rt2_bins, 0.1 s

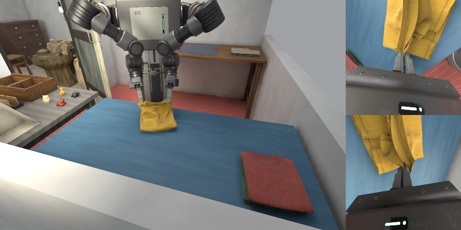R 474 -48 93, 49 14 -86, 86 7 50, 2. L 466 94 93, 51 -8 -86, -86 -6 -50, 5. Base. Camera 1277 84 527, -84 3 -54, 4 100 -1

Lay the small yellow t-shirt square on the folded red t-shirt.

0 128 128 126 129 128 129 252 127 128 126 128 127 129 251 128 128 128
